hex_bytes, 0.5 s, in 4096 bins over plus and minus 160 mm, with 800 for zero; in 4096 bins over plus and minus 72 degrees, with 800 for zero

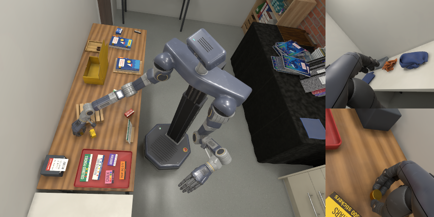R -414 1306 539, 1 100 0, -77 1 -64, 14, tips 15 32 123, 24 62 125, 7 61 124, -10 41 59, -21 39 54. L 272 993 169, -46 82 -34, 67 57 48, 96, tips 15 12 123, 21 -106 124, 4 -106 125, -13 -107 122, -28 -104 102. Base. Camera 1322, 12 85 52, 99 -14 0

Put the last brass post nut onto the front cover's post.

9496D061C7B27CB63EFFF7FF8157FE8008008008008008007F58147DD7F88177E0800800800800800800000800800800800800800800800800800800800800800800800800800
